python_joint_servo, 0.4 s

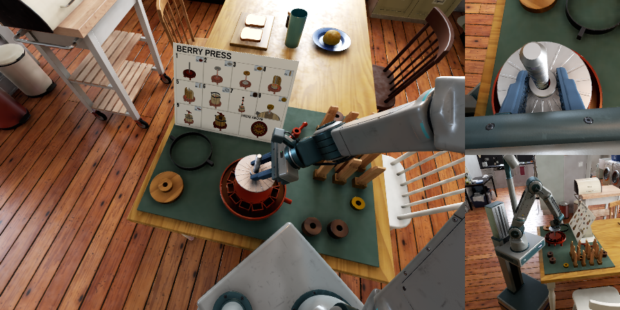R joints -32 23 21 133 60 41 41, 180 375 195, -50 45 -74, 67 75 0, 32. Torso joints 520. Base. Head 52 61. Camera -36 203 763, 30 38 -87, 79 -61 0
arm.servo_j([-0.554, 0.394, 0.358, 2.323, 1.044, 0.714, 0.710])
arm.gripper.move(0.032)
torso.move(0.520)
base.move(0.000, 0.000, 0.000)
head.move(0.911, 1.062)

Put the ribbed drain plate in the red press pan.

arm.servo_j([-0.544, 0.612, 0.367, 2.328, 1.208, 0.571, 0.437])
arm.gripper.move(0.000)
